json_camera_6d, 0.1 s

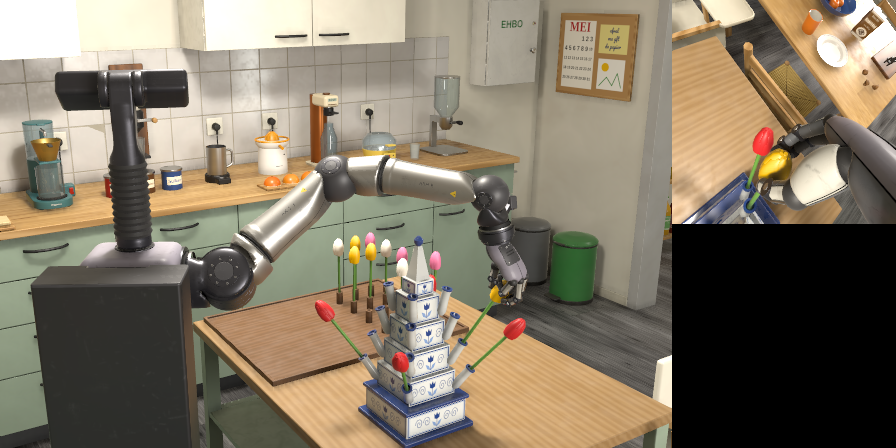R 311 128 1456, -18 70 69, 61 63 -49, 24, tips 13 19 104, 20 55 105, 5 57 105, -8 35 49. Base. Camera 833, -1 -96 -28
{"arm": {"position": [0.311, 0.128, 1.456], "rotation": [0.776, -0.331, 0.537, 0.606, 0.627, -0.489], "gripper": 0.024, "thumb": [0.013, 0.019, 0.104], "index": [0.020, 0.055, 0.105], "middle": [0.005, 0.057, 0.105], "ring": [-0.008, 0.035, 0.049]}, "base": [0.000, 0.000, 0.000]}

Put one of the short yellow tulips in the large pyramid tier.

{"arm": {"position": [0.306, 0.135, 1.459], "rotation": [0.776, -0.330, 0.538, 0.606, 0.628, -0.489], "gripper": 0.009, "thumb": [0.013, 0.026, 0.103], "index": [0.020, 0.053, 0.105], "middle": [0.005, 0.053, 0.104], "ring": [-0.008, 0.035, 0.049]}, "base": [0.000, 0.000, 0.000]}
